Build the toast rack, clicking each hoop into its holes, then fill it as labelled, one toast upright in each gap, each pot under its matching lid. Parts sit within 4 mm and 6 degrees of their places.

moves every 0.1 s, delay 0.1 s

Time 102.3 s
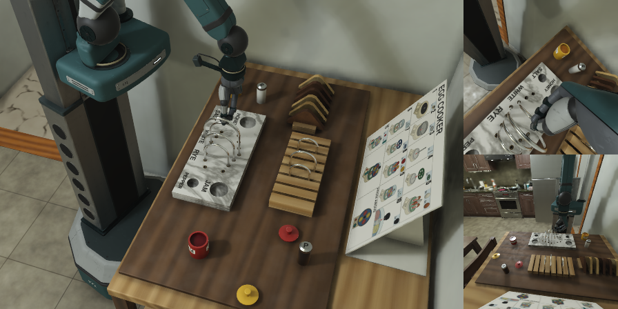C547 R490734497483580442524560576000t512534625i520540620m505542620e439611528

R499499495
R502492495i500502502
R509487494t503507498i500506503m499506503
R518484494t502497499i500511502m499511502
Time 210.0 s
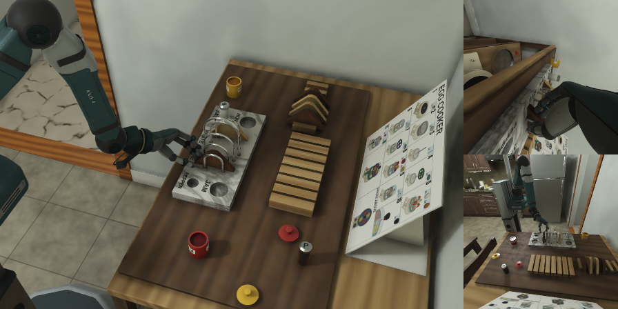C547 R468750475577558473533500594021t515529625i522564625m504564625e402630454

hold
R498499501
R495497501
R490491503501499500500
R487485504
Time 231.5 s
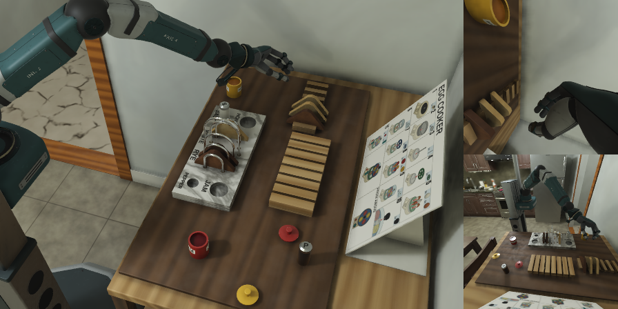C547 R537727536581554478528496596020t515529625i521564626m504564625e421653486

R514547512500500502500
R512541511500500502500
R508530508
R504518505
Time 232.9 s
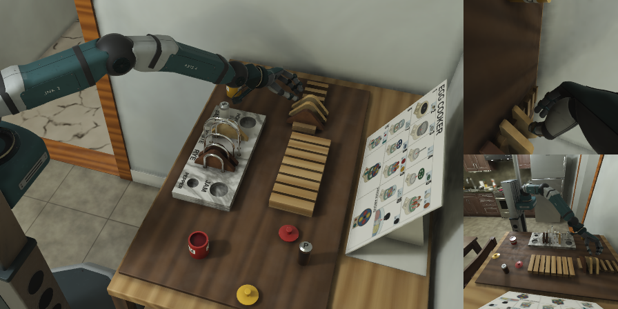C547 R544749541579557478528498596020t515529625i521564626m504564625e427676489

R510509497499501501500
R510510496
R508508497t500507500i500494500m500495500
R505505498
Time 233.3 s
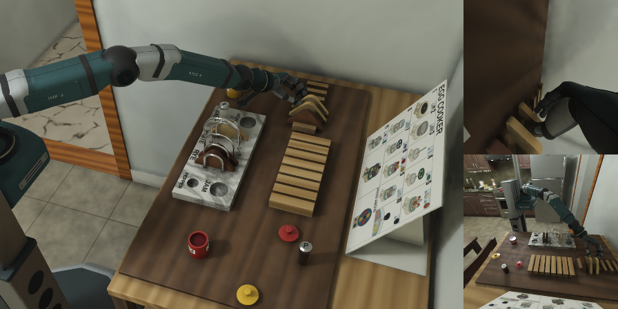C547 R548753540578558477529499596020t515529625i521564626m504564625e428683489

R504503499t500507500i500494500m500495500
R502502499500500500500i500496500m500494500
Rt501501499i500499499m500497499
Rt501506498i500496498m500499499
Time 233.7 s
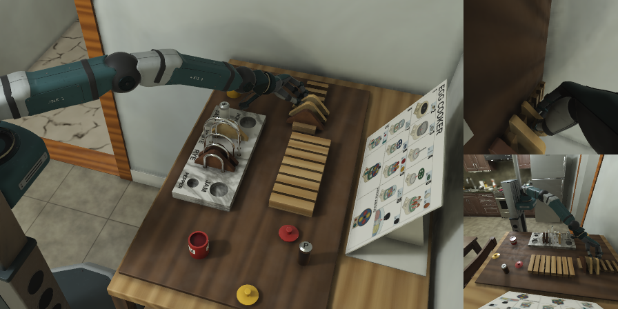C547 R549754540578558476529499596010t514534625i521559626m504559626e428687488

Rt502507498
Rt501507498
R500498500
R500495500
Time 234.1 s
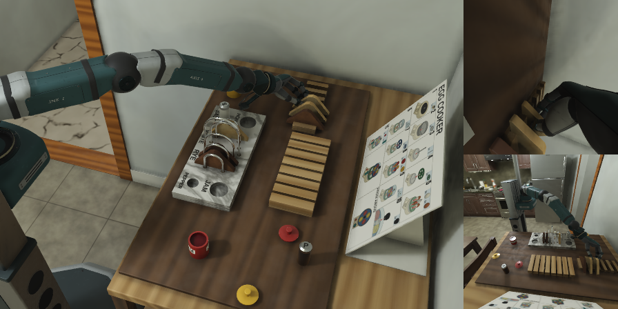C547 R549754539578558476530499596009t514535625i522559625m504559625e428687488

R499488499
R497481498
R493472497
R489464495
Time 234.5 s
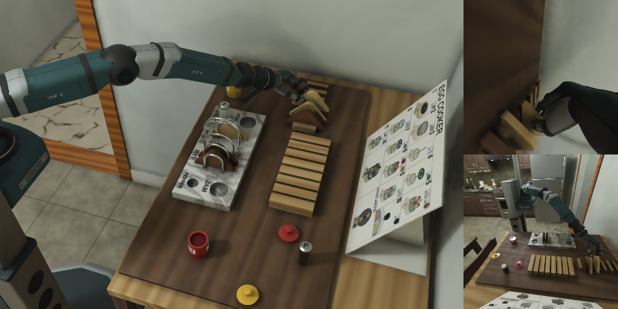C547 R548746539578558476529499596009t514535624i522559625m504560625e428677488

R484458492
R479458489
R473465486
R467475482
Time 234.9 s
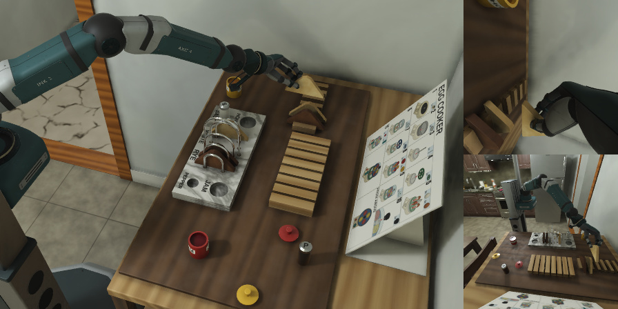C547 R539730535578557477529499596009t514535624i522559625m504560625e422654485

R460486479
R456494476
R454498475
R453500474499500501500
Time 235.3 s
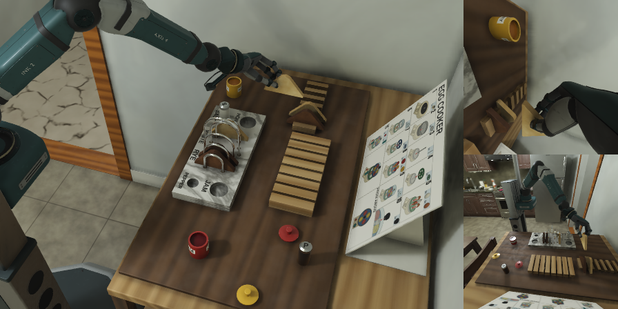C547 R523726527579557476529499596009t514535624i522559625m504560625e415639482

R452501474
R452501474
R453500474
R453500474
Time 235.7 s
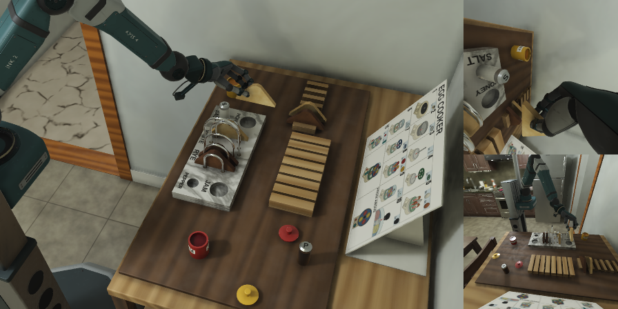C547 R500725515578557476529500596009t514535624i522559625m504560625e402624476

R454498475
R457497476
R464496480m500497499
R473497484
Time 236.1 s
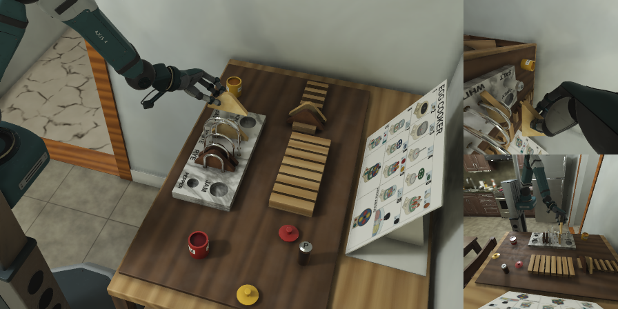C547 R481724506578557476530500596009t514535624i522559625m504559625e392616471

R484499490500500500500
R492501494
hold
hold
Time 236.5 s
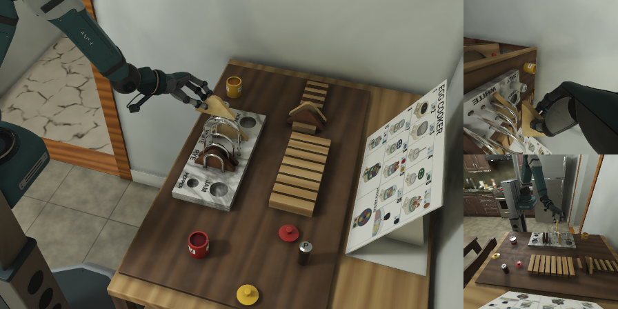C547 R477724503578557476530500595009t515535625i522559625m504559625e390614469

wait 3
R500500500500500500500
hold
hold
R500502500
R499505499499500499500
R499511499499499498500
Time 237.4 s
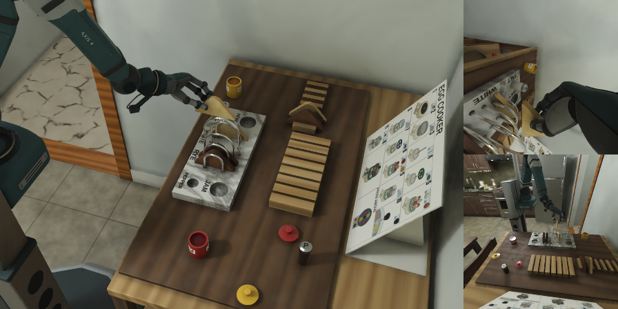C547 R477725503578557475530500595009t515535625i522559625m504559625e390614469

R499518500
R499523500
R500525500
R500526500
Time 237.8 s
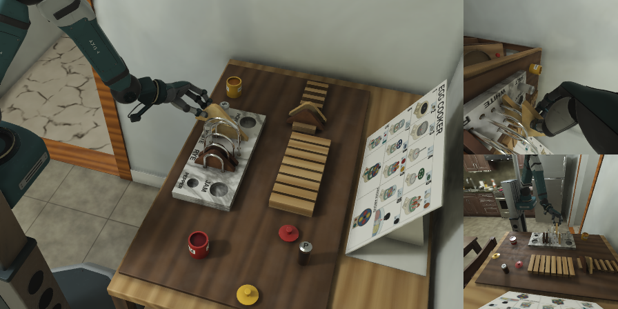C547 R476734503579556476529500596009t515535625i522559625m504559625e398620473

R500526500
R500525500
R499523500
R499519500
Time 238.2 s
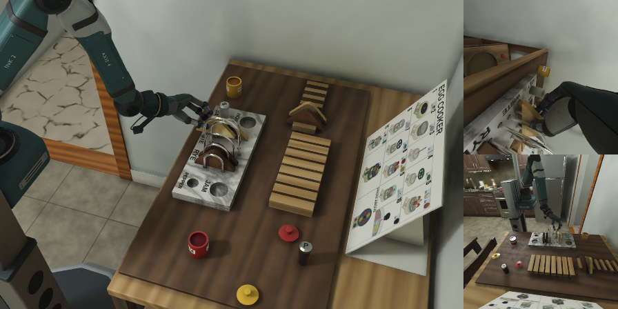C547 R476745503579556476529500596009t515535625i522559625m504559625e406627477

R500514500
R500509500
R500506500
hold
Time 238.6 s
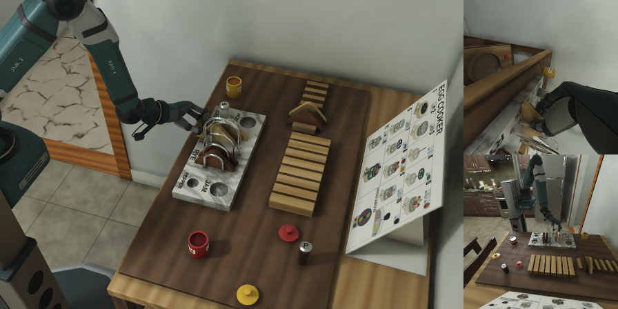C547 R476749503579556476529500596009t515535625i522559625m504559625e409631478

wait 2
R499499500t501503500i500498500m500499500
Rt499500500i500499500m500499500
Rt500498500i500502500m500502500
Rt500496500i500504500m500504500
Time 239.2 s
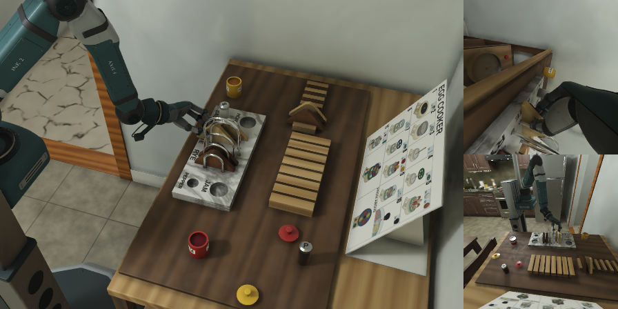C547 R476749503579556476529500596010t515534625i522559626m504559626e409631478

R499499501t500496500i500505500m500505500
R496497501
R492493502501499500500
R489491504502499500500
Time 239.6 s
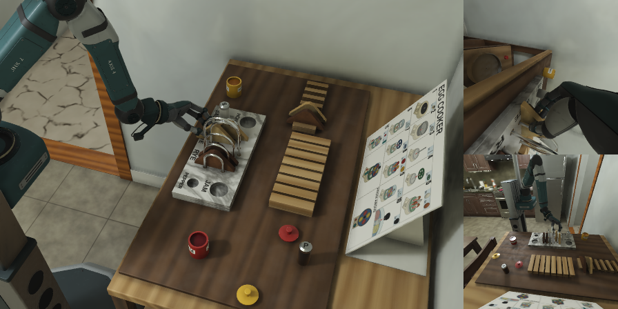C547 R475748503579556476529500596019t514530625i522564626m504564626e407629478

R488495507502499501500t501500500
R489502510502498502500
R491508512502498501500
R493511512502498501500
